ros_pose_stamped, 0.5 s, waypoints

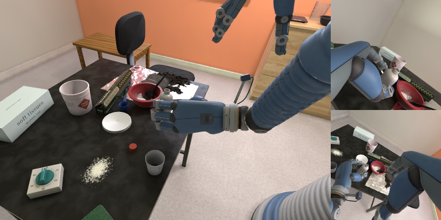R 654 19 362, 0 0 -100, 100 0 0, 154, tips 26 -17 196, 37 167 199, 7 168 200, -22 168 194. L 851 146 123, 80 -41 -44, -52 -84 -16, 41, tips 28 -40 198, 37 -107 200, 7 -107 199, -22 -102 193. Camera 626 638 551, 32 -70 -64, -89 -46 5
right_pose: {position: {x: 0.6542, y: 0.0186, z: 0.3620}, orientation: {x: -0.707, y: -0.707, z: 0.001, w: 0.001}}
right_gripper: {position: 0.1536}
right_thumb: {thumb_x: 0.0263, thumb_y: -0.0173, thumb_z: 0.1964}
right_index: {index_x: 0.0371, index_y: 0.1670, index_z: 0.1985}
right_middle: {middle_x: 0.0070, middle_y: 0.1678, middle_z: 0.1996}
right_ring: {ring_x: -0.0221, ring_y: 0.1684, ring_z: 0.1937}
left_pose: {position: {x: 0.8508, y: 0.1464, z: 0.1231}, orientation: {x: 0.803, y: -0.274, z: 0.523, w: 0.076}}
left_gripper: {position: 0.0415}
left_thumb: {thumb_x: 0.0276, thumb_y: -0.0399, thumb_z: 0.1975}
left_index: {index_x: 0.0373, index_y: -0.1073, index_z: 0.1995}
left_middle: {middle_x: 0.0071, middle_y: -0.1074, middle_z: 0.1994}
left_ring: {ring_x: -0.0221, ring_y: -0.1020, ring_z: 0.1933}

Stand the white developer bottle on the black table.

right_pose: {position: {x: 0.6544, y: 0.0177, z: 0.3619}, orientation: {x: -0.707, y: -0.707, z: 0.001, w: 0.000}}
left_pose: {position: {x: 0.8162, y: 0.1506, z: 0.0847}, orientation: {x: 0.800, y: -0.203, z: 0.549, w: 0.131}}
left_gripper: {position: 0.0270}
left_thumb: {thumb_x: 0.0291, thumb_y: -0.0687, thumb_z: 0.1896}
left_index: {index_x: 0.0369, index_y: -0.0911, index_z: 0.1954}
left_middle: {middle_x: 0.0069, middle_y: -0.0974, middle_z: 0.1963}
left_ring: {ring_x: -0.0217, ring_y: -0.0996, ring_z: 0.1930}
